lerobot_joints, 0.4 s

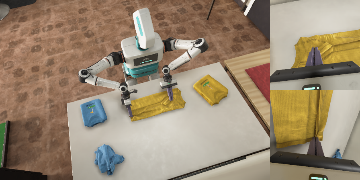R joints 120 57 -123 130 -118 64 -11, 495 -234 20, 58 0 -82, 82 1 58, 3. L joints 130 28 -127 135 -118 65 114, 456 124 35, 64 1 -77, 2 -100 0, 3. Torso joints 201. Base. Camera 1015 -242 1344, -49 7 -87, 26 96 -7
{"right_j1.pos": 120.3, "right_j2.pos": 57.4, "right_j3.pos": -123.2, "right_j4.pos": 129.7, "right_j5.pos": -118.2, "right_j6.pos": 63.9, "right_j7.pos": -10.9, "right_grip.pos": 2, "left_j1.pos": 129.7, "left_j2.pos": 28.4, "left_j3.pos": -126.9, "left_j4.pos": 135.1, "left_j5.pos": -117.5, "left_j6.pos": 65.4, "left_j7.pos": 113.6, "left_grip.pos": 3, "t1.pos": 201.3, "forward.pos": 0.0, "left.pos": 0.0, "turn_left.pos": 0.0}

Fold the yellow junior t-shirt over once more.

{"right_j1.pos": 120.3, "right_j2.pos": 57.4, "right_j3.pos": -123.2, "right_j4.pos": 129.7, "right_j5.pos": -118.3, "right_j6.pos": 63.9, "right_j7.pos": -10.8, "right_grip.pos": 1, "left_j1.pos": 129.1, "left_j2.pos": 28.2, "left_j3.pos": -127.0, "left_j4.pos": 136.1, "left_j5.pos": -118.6, "left_j6.pos": 66.0, "left_j7.pos": 115.1, "left_grip.pos": 0, "t1.pos": 201.2, "forward.pos": 0.0, "left.pos": 0.0, "turn_left.pos": 0.0}
